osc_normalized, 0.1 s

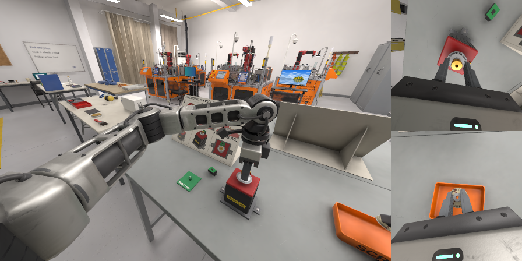R 537 -314 936, 65 10 -75, 15 -99 0, 18. L 465 56 991, 1 0 -100, 100 7 1, 35. Base. Camera 120 45 1301, 77 43 -47, 49 -87 0

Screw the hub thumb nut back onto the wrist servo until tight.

[0.000, 0.000, 0.000, 0.000, 0.000, 0.000, 1.00, -0.003, -0.001, 0.000, 0.000, 0.000, 0.005, 0.37, 0.000, 0.000, 0.000]
